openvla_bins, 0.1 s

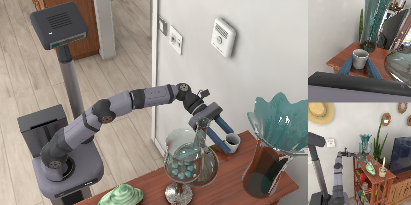R 281 155 1127, 63 72 -31, -76 47 -45, 48. Camera 943, 1 -69 -72

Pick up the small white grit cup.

127 120 121 128 128 128 70
